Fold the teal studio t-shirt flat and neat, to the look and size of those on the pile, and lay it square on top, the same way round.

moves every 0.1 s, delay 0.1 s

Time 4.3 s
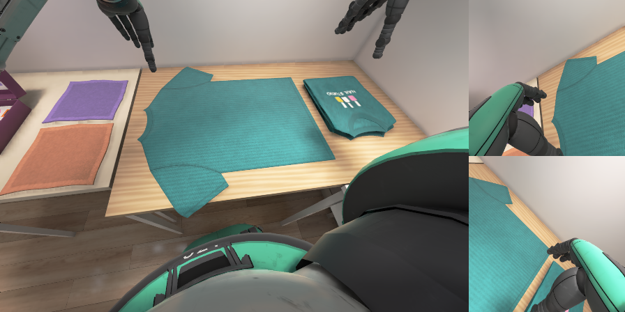C559 R574539353500600500466500594096t515488623i521606624m504606625r487607622l472604602e619546279 L451555357501600499535499406096t515512623i521394624m504394625r487393622l472396602e411542273 E480552

hold
E490500
E467498
E433497
E399495
E376494
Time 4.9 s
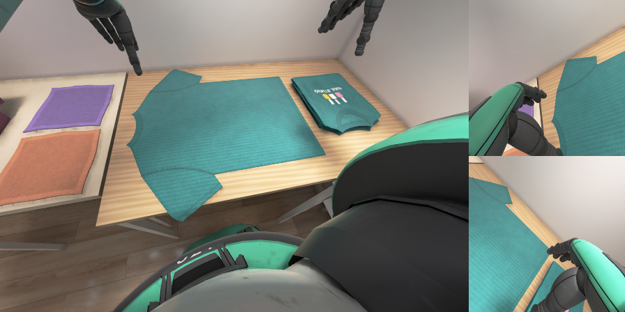C558 R561539360500600500457500590096t515488623i521606624m504606625r487607622l472604602e614546291 L438555351501600499544499410096t515512623i521394624m504394625r487393622l472396602e407542263 E474552

E368494
E377494
E402495
E439497
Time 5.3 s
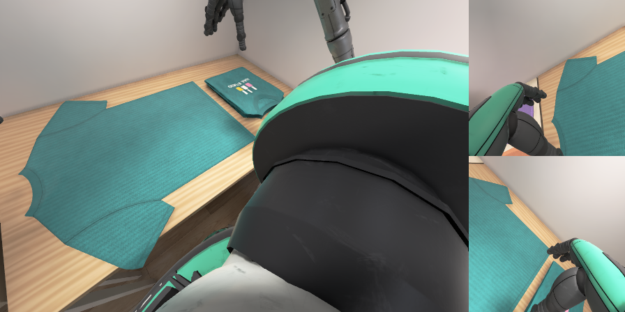C554 R490540373500600500418500557096t515488623i521606624m504606625r487607622l472604602e570547339 L388556304501600500583499444096t515512623i521394624m504394625r487393622l472396602e404543212 E444551

hold
hold
hold
hold
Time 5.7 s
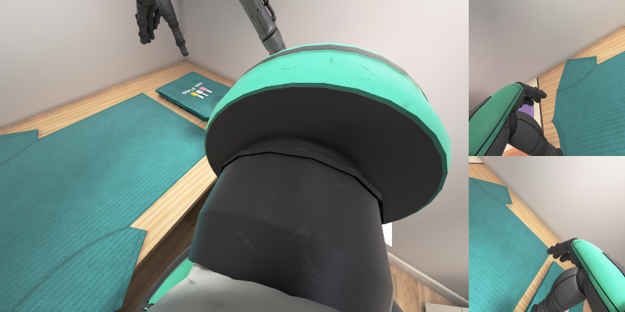C552 R461541367500600500408500539096t515488623i521606624m504606625r487607622l472604602e547548350 L376557279501600500593499462096t515512623i521394624m504394625r487393622l472396602e410544192 E432550

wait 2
E502500
E517502
E546506
E581510
E612514
